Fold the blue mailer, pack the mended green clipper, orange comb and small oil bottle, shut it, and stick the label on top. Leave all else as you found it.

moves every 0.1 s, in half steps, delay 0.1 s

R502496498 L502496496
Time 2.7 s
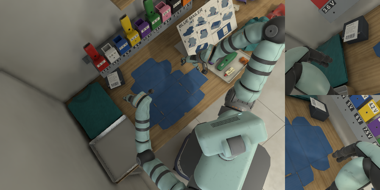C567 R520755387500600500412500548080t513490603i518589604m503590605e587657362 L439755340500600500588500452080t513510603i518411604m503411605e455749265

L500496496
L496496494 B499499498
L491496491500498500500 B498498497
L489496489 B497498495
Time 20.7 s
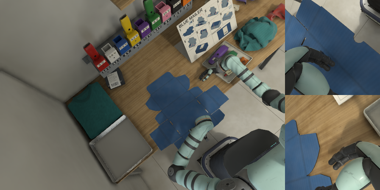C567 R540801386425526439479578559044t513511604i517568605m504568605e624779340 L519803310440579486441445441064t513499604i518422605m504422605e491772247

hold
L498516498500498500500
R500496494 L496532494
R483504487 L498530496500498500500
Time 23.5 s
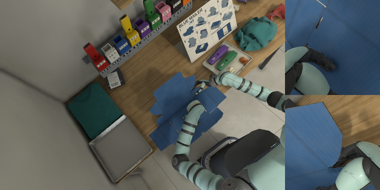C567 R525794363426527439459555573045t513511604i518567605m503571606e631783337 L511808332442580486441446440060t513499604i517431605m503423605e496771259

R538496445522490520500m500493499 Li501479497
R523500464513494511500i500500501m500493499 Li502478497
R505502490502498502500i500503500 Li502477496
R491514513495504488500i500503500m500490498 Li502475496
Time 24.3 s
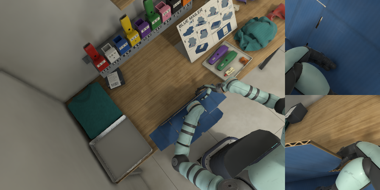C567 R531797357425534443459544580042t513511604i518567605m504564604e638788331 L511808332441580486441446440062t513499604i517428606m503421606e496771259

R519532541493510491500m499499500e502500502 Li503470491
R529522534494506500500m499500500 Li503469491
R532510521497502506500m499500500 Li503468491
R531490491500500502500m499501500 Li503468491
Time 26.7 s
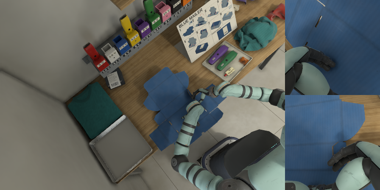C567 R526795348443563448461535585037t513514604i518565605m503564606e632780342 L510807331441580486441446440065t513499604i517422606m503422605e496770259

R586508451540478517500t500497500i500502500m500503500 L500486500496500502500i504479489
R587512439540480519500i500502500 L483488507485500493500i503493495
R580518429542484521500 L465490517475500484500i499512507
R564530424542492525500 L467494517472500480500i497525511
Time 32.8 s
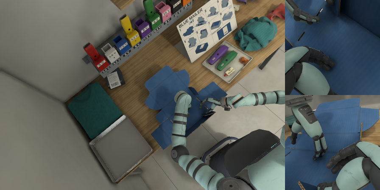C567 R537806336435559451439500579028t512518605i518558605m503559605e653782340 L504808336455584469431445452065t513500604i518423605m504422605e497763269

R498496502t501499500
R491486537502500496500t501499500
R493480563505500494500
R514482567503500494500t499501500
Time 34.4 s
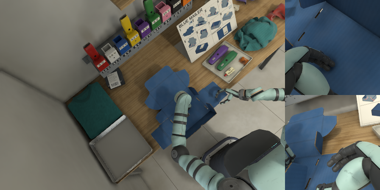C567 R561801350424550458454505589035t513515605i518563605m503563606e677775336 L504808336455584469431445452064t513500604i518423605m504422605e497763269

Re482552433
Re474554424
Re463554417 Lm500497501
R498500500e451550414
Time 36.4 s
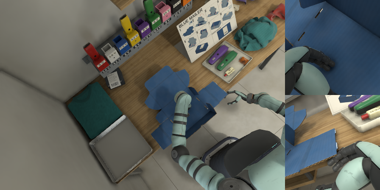C567 R575819355413537468470511595039t513513605i518565605m503565606e677790300 L504807336455584469431445452065t513500604i518423605m503422605e497763269

R494480502
R492460503
R485444507 Lm500500501
R477436510m501503500 Lm500500501
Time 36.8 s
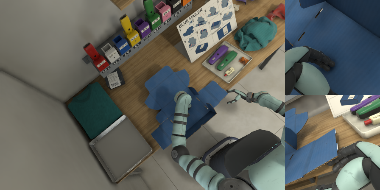C567 R574813355413538468470512595038t513513605i518565605m503564605e675791300 L504807336455584469431445452065t513500604i517423605m503422605e497763269

R472436506502496500500m501502500 Li503474491m500501500
R468438501506490501500i500501500 Lm500500499
R459444489514480503500
R450452476518470502500e484496551
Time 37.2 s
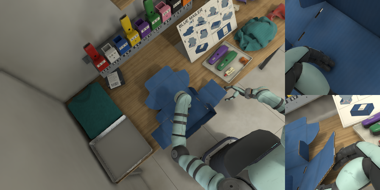C567 R568800356415538465465508593039t513513605i518565605m504566605e671792303 L504808336455584469431445452064t513500604i518422605m503422605e497763269

R445464466514472501500
R443478463508480497500
R443492461506480496500
R442502459504480496500
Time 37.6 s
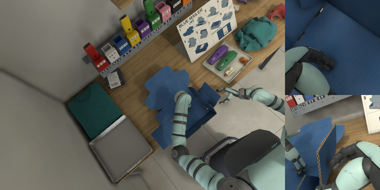C567 R556794348423543453448500586040t513513605i518566605m504566605e665792312 L504808336455584469431445452064t513500604i518423605m503422605e497763270

R444508456503482494500 Li502474492
R451514460503486494500
R468510477i500499500
R493504493
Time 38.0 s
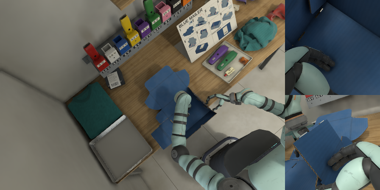C567 R546796339430547446439500579040t513513605i518566605m504566605e657793315 L504808336455584469431445452065t513500604i518423605m503422605e497763270

R524500504502506498500 Li501475492
R551498508502512498500
R558498495502514498500e544502452
R554496479502512496500t500499500i500500499m500501500e541504440
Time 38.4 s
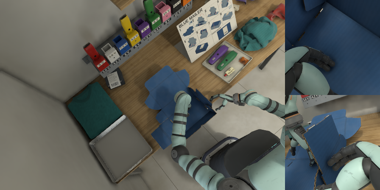C567 R553797339428548450443500582040t513513605i518566605m504566605e661794312 L504808336455584469431446452064t513500604i518423605m503422605e497763269

R555490461502510496500
R552488452502508496500i500501500 Li501475493
R531490467502504496500
Li502476493
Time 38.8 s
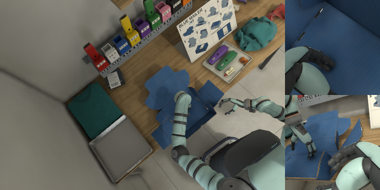C567 R564795331426551457450500586041t513513605i518566605m504567605e670794298 L504807336455584469431446452064t513500604i517423605m503422605e497763270

R498500500500500500500
hold
R498498502
Li502475492
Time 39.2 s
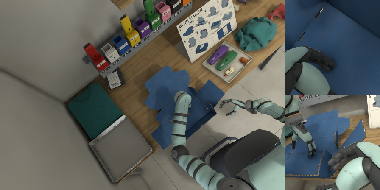C567 R565795331426552457450500587041t513513605i518567605m504567605e671793296 L504808336455584469431446452064t513500604i518423606m503422605e497763270

hold
R484484495503496488500t500495500i500505500m500505500
R457456486507488467500 Li502475492
R442452483512482455500
R443470485516478454500t500494500i500505500m500505500
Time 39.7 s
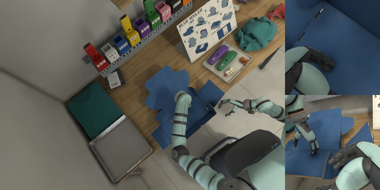C567 R561791329434561456446503584048t513510605i518570605m504570605e663795302 L504807336455584469431445452064t513500604i517423605m503422605e497763269

R445486487518474454500e387486586
R447494484518470456500t500492500i500507500m500507500e388474580 Li502474492
R449498484516468456500t500495500i500504500m500504500e398460581
R453502484516470456500t500492500i500507500m500507500e407444586
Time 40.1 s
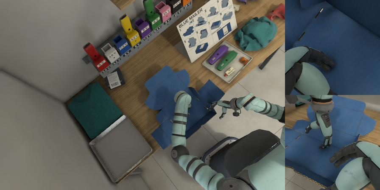C567 R549788325467584456434513574059t512504605i518575605m504575606e639792321 L504808336455584469431446452064t513500604i518423605m503422605e497763270

R457506486515472463500e422442573 Li502474491
R465516489511478469500t500494500i500506500m500506500e440452549
R471538488508486479500e466470529
R477568490e498498502
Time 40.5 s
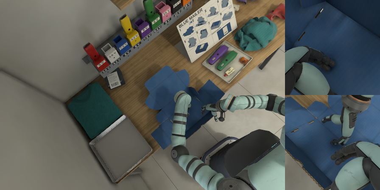C567 R541790322502593463426526561074t512496605i518583605m504582606e621781336 L504807336456584469431446452064t513500604i518423605m503422605e497763270

R480576502500498500500
R477558518
R474540530
R473528536
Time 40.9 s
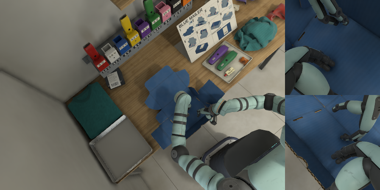C567 R536805323507593464425528559078t513494604i518585605m504584606e620781336 L504808336455584469431446452065t513500604i518422605m503422605e497763269

R478526530 L500512494
R490532519t497512504 L500500496
R495534512t494518506 L500490500i503476492e500500502
R495530510t493525508 L496486502i503483493e500498504
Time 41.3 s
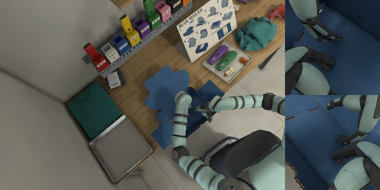C567 R532808327507593463424529559080t519477598i518585605m504584606e618780337 L504806335455583469432445452068t513500604i517415604m503422605e496763269

R495526510t492521508i500499500 L484476499498496502500i502490496
Rt494519508i500498501m499501501 L463460491498486500500i501497499
Rt495515506 L453460484500470494500t500498500i498516505m500501500
Rt496514505 L454474480501456488500t500495501i498519507
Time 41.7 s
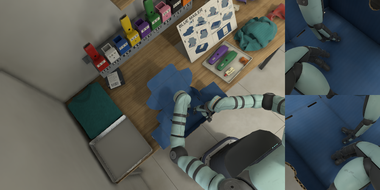C567 R532808328505593464424527559080t517479599i518583606m505578605e618780337 L501800333456583466434444449076t513500604i520400599m503422605e493761268

L458488479503446484500i498516505m500502500
L460492481502444482500t500499500i499510502
L460494483502444480500i499507500m500502500
L463496485502442480500t500501499i500505500
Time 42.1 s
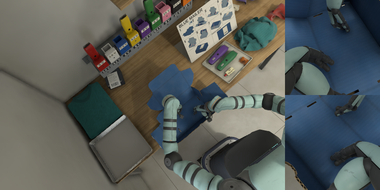C567 R532808328505593465424526560080t517481600i518581607m505577605e619780337 L493796328481588456452452426061t513496605i518420605m503424605e487758261

L465496485502442482500t500499500i500501500e485508459
L466498483502444482500t500496500i500501500m500502500e488512457
L469500485502444480500t500498500i500503500
L469500485502444480500t500497500i500503500
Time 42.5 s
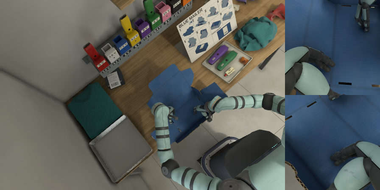C567 R532808328505593465424526559080t518481600i518581607m505577605e619780337 L487795324514589457482459410058t513495604i518424605m503425605e483759252

L469502485502444482500t500497500i500503500m500501500
L471502484504444482500t500498500
L471502486504444482500t500497500i500503500m500502500
L471504488502444482500t500501500i500502500e502514456
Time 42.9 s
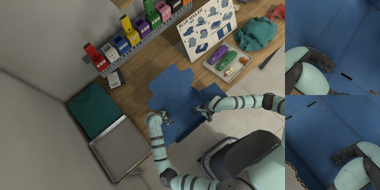C567 R532808328505593465424526559080t517481600i518581607m505577605e619780337 L482794320543586472516462409052t513492604i518427605m503427605e481761241

L469506491502444480500t500499500m500500501
L467508495502444482500t500501500i500501500m500502500
L466510499502444482500t500498500i500501500m500501500
L464510503504444482500t500496500i500503500
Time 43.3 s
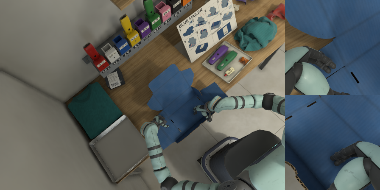C567 R532808328505593465424526560080t517481600i518581607m505577605e619780337 L477795318562579497548460422050t513492604i518429605m503428605e481764231

L464514505502444482500
L463516509502444482500t500497500i500503500m500501500e513518483
L463516511502444482500t500497500i500502500m500502500e515520489
L465516513502444482500i500502500
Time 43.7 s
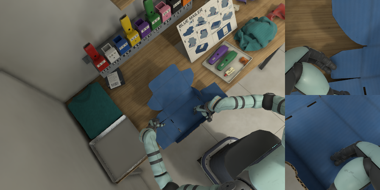C567 R532808328505593465424526560080t517481600i518581607m505577605e619780337 L469797319567569528570453447045t513488604i517433605m503429605e483766226

L473514512503456486500t500501500i500499500m500502500
L487508507501480492500
hold
hold
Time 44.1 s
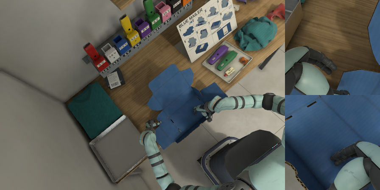C567 R532808328505593465424526560080t517481600i518581607m505577605e619780337 L464799321562561549578446468042t513488604i517433605m503432605e485769225

hold
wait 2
L495504506
L493508509
hold
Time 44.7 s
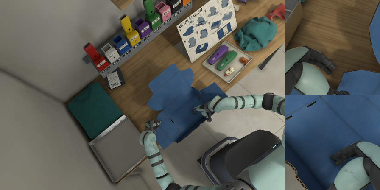C567 R532808328505594465424526560080t517481600i518581607m505577605e619780337 L464799321562561549578446468043t513488604i517433605m503432605e485769225

hold
L501490488499524508500t500502500i500499500
L508478473497550516500t500503500i500498500m500499500
L512474471496560520500
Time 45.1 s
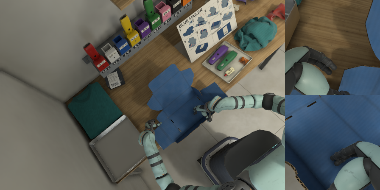C567 R532808328505593465424526560080t517481600i518581607m505577605e619780337 L465798319565564540576449459044t513489604i518432605m503432605e485768225

L514478477496560520500t500502500i500497500m500498500
L515482485496560518500i500498500
L515488491494560519500t500502500i500498500m500498500e488486521
L522490500494560519500m500498500
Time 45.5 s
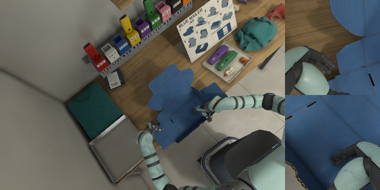C567 R532808328505594465424526560080t517481600i518581607m505577605e619780337 L468794312565576508557458429048t513491604i518430605m503430605e481763224

L531492509496560518500t500502500i500498500m500498500
L538494519496560518500t500502500
L546496524496560518500t500502500i500498500m500498500
L548496528496560518500t500502500
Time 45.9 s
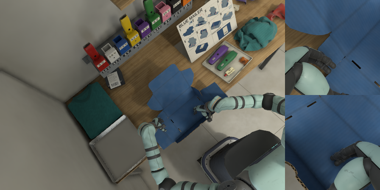C567 R532808328505594465424526560080t517481600i518581607m505577605e619780337 L476792313549584478525462411052t513493604i518428605m503428605e479760231

L549496532496558518500t500502500i500498500m500498500
L547498534496558518500e511498559
L543500533496560518500t500502500i500498500m500498500e515498559
L537502533496560518500e515494559
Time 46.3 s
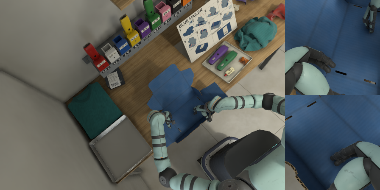C567 R532808328505594465424526560080t517481600i518581607m505577605e619780337 L486792318521589459489460409056t513495604i518426605m503426605e480759243

L533502535496558520500t500502500i500498500m500498500e517494557
L531504536496558520500t500502500e521494556
L531504536496560518500t500503500i500498500m500498500e523496554
L531506536496560518500t500502500
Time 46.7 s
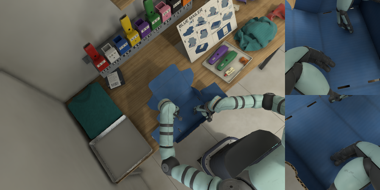C567 R532808328505593465424526559080t517482600i518581607m505577605e619780337 L493792325486588454457453423060t513497605i518424605m503424605e484758256

L529508538498558518500t500502500i500498500m500498500
L527510538497548514500
R500526504 L527516538497534510500
R504510496506502501500 L527530540499518506500
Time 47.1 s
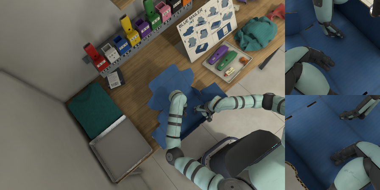C567 R532808328505593465424526559080t517482600i518581607m505577605e619780337 L500794332459583463437445446064t513499605i518422605m503423605e490757267

R509494489513502507500 L523540540
R509482487515500511500t497509503 L514526525
R509474487517500515500t498507502
R509474487522500518500t498507502i500502499m500502499
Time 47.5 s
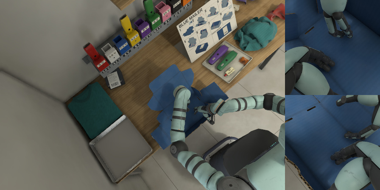C567 R532806327499597474423516562080t514488603i518582606m503583606e621782336 L503800340456582464435443450064t513499605i518422605m503423605e496759274

R509480489526500520500t498507502 L503498494
R505488494517500515500t499504501 L502502496
Ri500501500
Rt501500500i500501499
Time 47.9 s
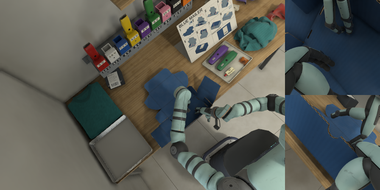C567 R533803326488598488422498563075t512495605i518581607m503584605e625784335 L503800339456582465435443449064t513499605i518422605m503422605e496759273

Rt500499500
R506494498508500505500i500503499 L504508496
R510490495519500514500 L507522493
R510490495517500515500 L507530493
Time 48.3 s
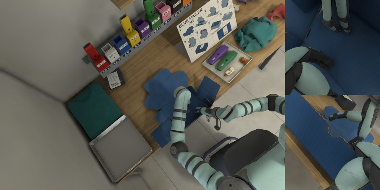C567 R533802326484598492422493563077t512494605i518583606m503585605e626784335 L504802339456583465435443449064t513499605i518422605m503422605e497760273

L504530496
L500526498
L500520500
L500516498
